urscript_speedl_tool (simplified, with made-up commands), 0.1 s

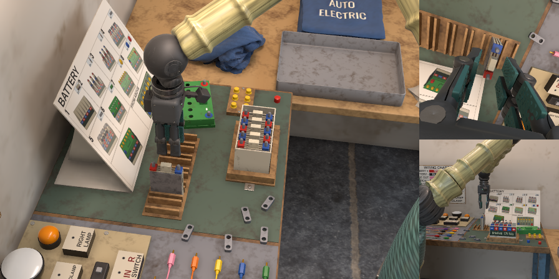R -69 959 965, 1 100 0, -14 0 -99, 32. Camera 1133, 1 70 71, 100 -2 0

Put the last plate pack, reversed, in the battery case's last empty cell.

speedl(in_tool([-0.032, 0.026, 0.046, 0.00, 0.00, 0.00]), a=5)
rq_move(181)
